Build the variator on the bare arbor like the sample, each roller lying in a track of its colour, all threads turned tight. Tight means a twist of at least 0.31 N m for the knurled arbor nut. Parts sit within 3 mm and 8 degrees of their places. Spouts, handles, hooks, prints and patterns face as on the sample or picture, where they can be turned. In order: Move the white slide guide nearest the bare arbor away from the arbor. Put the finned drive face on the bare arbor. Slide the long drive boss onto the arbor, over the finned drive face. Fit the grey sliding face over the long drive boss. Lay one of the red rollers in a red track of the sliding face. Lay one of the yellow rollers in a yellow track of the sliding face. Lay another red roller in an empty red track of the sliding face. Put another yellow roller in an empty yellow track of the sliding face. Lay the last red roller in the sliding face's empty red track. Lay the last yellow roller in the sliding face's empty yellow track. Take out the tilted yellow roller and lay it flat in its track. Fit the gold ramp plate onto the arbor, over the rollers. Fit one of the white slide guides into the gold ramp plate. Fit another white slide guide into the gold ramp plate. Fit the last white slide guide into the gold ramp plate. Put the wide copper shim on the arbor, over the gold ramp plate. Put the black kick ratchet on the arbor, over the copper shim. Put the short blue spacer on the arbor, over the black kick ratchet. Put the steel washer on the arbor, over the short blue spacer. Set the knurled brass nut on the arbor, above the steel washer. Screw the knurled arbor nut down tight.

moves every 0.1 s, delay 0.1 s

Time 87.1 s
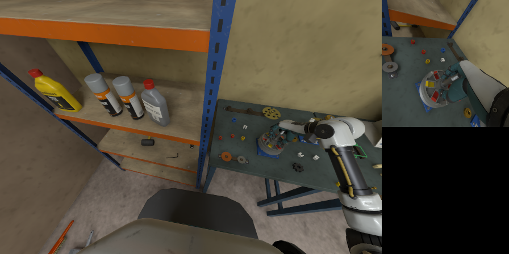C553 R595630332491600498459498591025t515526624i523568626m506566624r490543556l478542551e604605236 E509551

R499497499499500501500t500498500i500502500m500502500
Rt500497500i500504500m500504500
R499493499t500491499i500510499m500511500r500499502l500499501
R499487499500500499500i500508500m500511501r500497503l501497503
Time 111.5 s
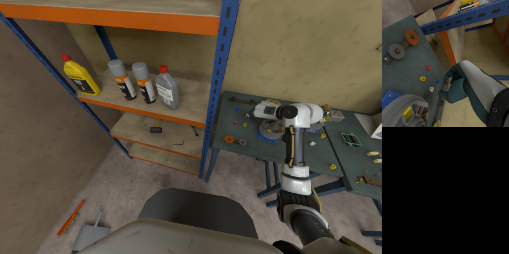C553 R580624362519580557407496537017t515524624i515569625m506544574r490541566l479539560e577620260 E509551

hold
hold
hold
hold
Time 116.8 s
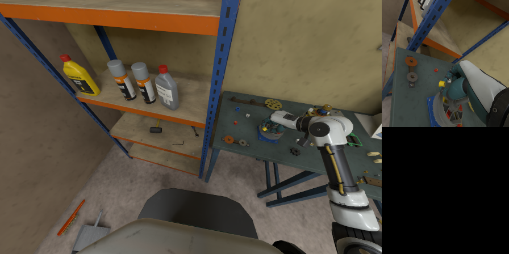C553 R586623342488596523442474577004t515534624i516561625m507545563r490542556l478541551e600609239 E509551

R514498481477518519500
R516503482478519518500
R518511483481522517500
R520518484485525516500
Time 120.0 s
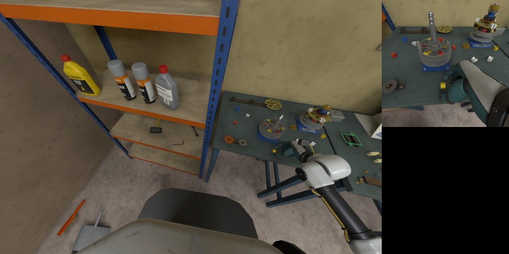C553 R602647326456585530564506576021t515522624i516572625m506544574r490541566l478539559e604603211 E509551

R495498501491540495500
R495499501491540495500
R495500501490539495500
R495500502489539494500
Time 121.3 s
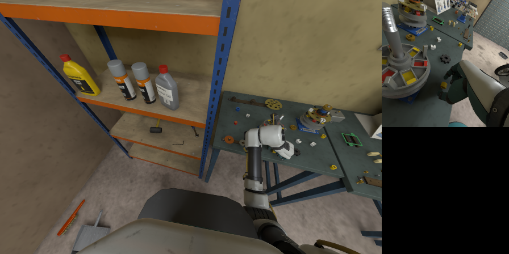C553 R602647326507596525596500473021t515522624i516572625m506544574r490540566l479539559e550632251 E509551

hold
Rt500504500
Rt500503500i500495500
Rt500503500
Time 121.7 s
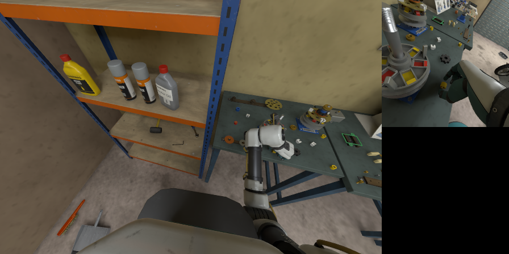C553 R602647326507596525596500473015t515526624i515569625m506544574r490540566l478539559e550632251 E509551

Rt500503500i500495500
Rt500503500i500495500
Rt500503500i500495500
Rt500504500i501495500
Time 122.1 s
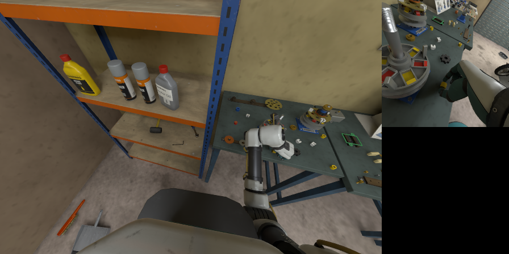C553 R602647326507596525596500473009t515529624i515563625m506544574r490540566l478539559e550632251 E509551

Rt500498500i501495500
Ri501495500
Ri500495500
Rt500499500i500495500
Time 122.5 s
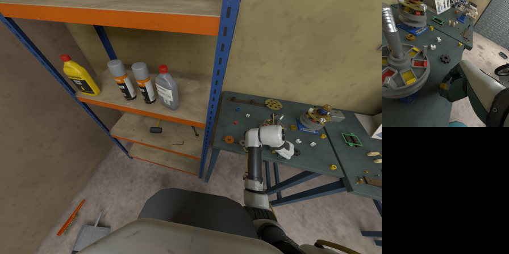C553 R602647326507596525596500473007t515528624i516557626m506544574r490540566l478539559e550632251 E509551

Ri500495500
Rt500503500i500497499
Rt501508498i501494497m500500499r500500498l500500499
Rt501513497i502490495m500500497r500500497l501500497
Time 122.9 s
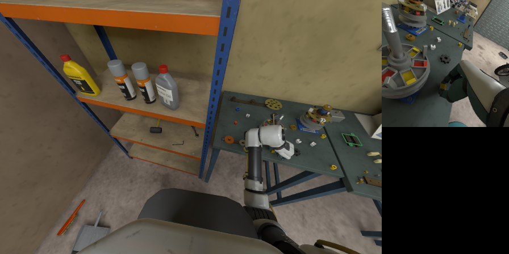C553 R602647326507596525596500473006t515527624i516553626m506544574r490540566l478539559e550632251 E509551

Rt501514497
Rt501516496i502489495m500500497r500500497l501501497
R499493500t501514497i502487496m500500497r500500497l501500498
R499486500500499500500m500500497l500500498
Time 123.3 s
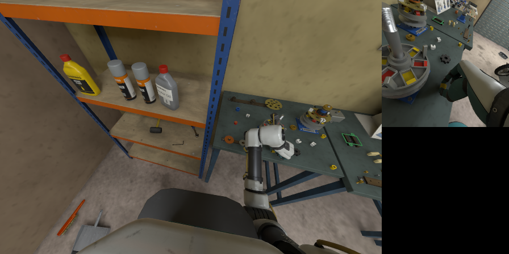C553 R602647326507597525596500473004t515530624i516554626m506544570r490540562l479540556e550632251 E509551

R501475503500493499500t501512497m500500497r500500497l500500498
R503469506500486498500
R506464509500478497500t502512497m500500497r500501497l500501498
R508464512500472497500
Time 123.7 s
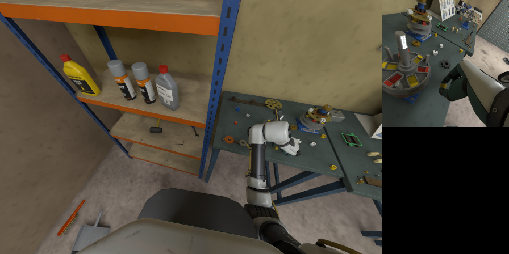C553 R603639328506596526599498484004t515530624i516554626m506544567r490540559l479540554e552631252 E509551

R508466515500468496500m500500497r500501498l500501498
R508468517500467494500
R507471518500467493500
R507473518500468492500m500501498r499501499l500501499
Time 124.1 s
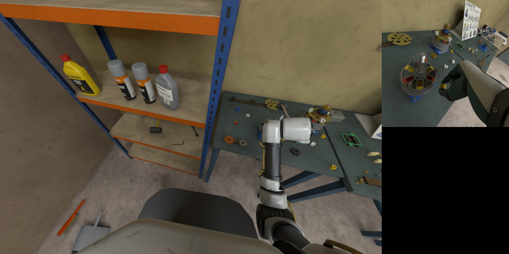C553 R606627334501596526597492525004t515530625i516554626m506544564r490541557l478541552e562629252 E509551

R506477518500468492500
R504481519500468491500
R503486519500469490500r500502499
R502490519501469489500
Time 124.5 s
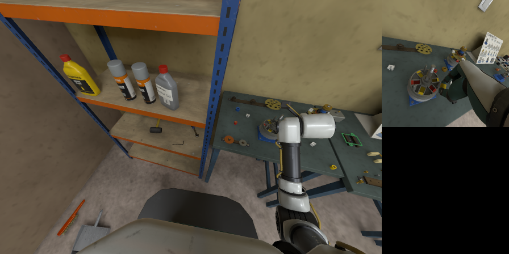C553 R608619341501597526576483562004t515530625i516554626m506545562r490542556l478542551e575625250 E509551

R502496518501469489500
R502502517502470490500
R502512513501476492500
R502520509501482495500
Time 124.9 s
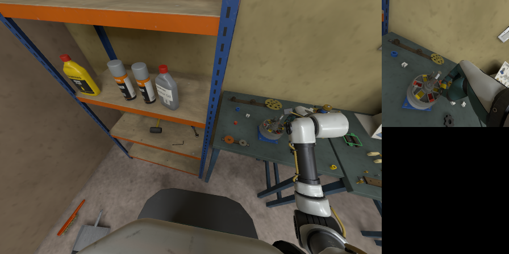C553 R610618348504596527543474586004t515530625i516554626m506545562r490543556l478542551e585620247 E509551

R500523505501490497500
R499520502
R498512500
hold
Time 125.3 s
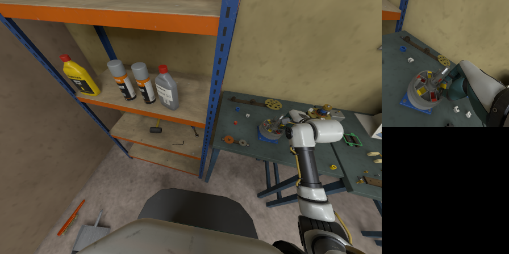C553 R610626350504596528531472591004t515530625i516554626m506545562r490543556l478542551e586620243 E509551

hold
R499499499
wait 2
R500500500501502499500
R500501501501503499500
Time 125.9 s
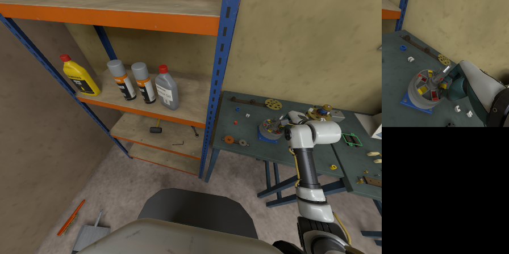C553 R610627350504596529531472591004t515530625i516554626m506545562r490543556l478542551e586621243 E509551

R499502501
R499500500
R499499498499500500500
R499499497496500501500
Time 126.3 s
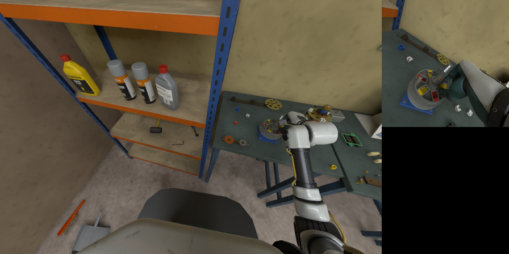C553 R610628351505595529534471589004t515530625i516554626m506545562r490543556l478542551e584622243 E509551

R499499500491500503500
R500499503485500506500
R500500504482500507500
R500501504483500506500
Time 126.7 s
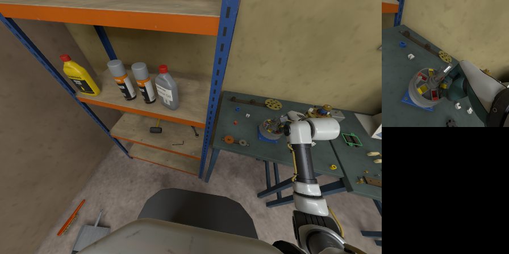C553 R610629351502598519535481592004t516530625i516554626m506545562r490543556l478542551e584620248 E509551

R499501502489500504500
hold
hold
hold
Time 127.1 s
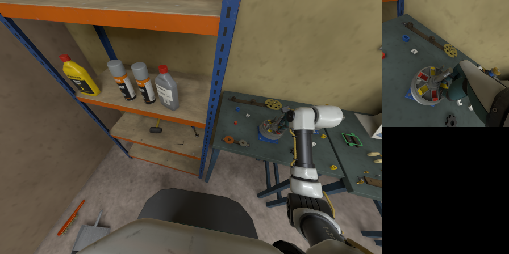C553 R610630351496600504536498593004t516530625i516554626m506545562r490543556l478542551e583618258 E509551

hold
Rt499510497i502489496
R500498499501500501500t500504499i501496499
Rt500499500i500501500
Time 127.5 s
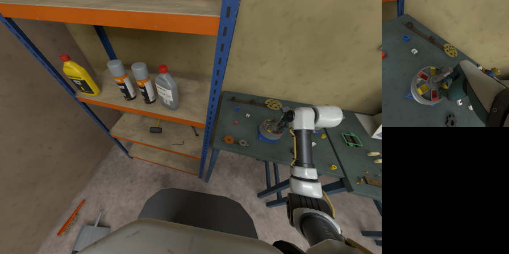C553 R610630351496600504536498593004t516530625i516554626m506545562r490543556l478542551e583618258 E509551

R500496499t500497500i499503500
R499490499t499495500i499504500
R499483499t499492500i499511499m500500502r500499502l500499501
R498479500t498494500i499509499m500499507r500498506l501498505
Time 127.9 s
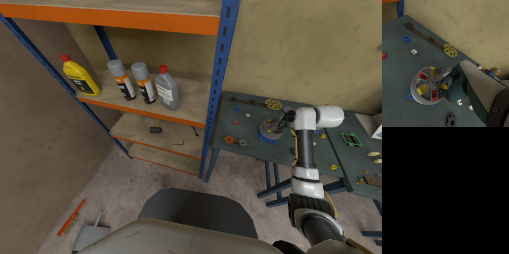C553 R611629351495600504536498593008t517528625i516557626m506545562r490543556l478542551e584617258 E509551

R498480500t499498500i500505499m500499505r500498504l500498504
R499486499t499503500m500499507r500498506l501498506
R499492499t500507500i500499500m500500505r500499505
Rm500500505r500499505l501500504
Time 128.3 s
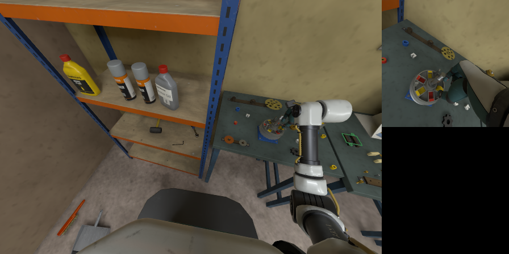C553 R610622351495600505536498593016t515523625i515565626m506544568r490541561l478540556e585615260 E509551

Rr500500502l500500502
Rm500500502r500500501
R501496501501501502500t500495500i500504500
R506492503502503504500
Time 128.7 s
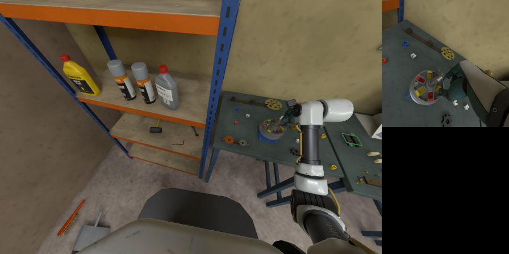C553 R610622351495600504536498593010t516529625i515565626m506543573r490540566l479539559e585615260 E509551

R515494509504507507500
R525502516507512511500
R533515523510517516500
R536527525512521518500
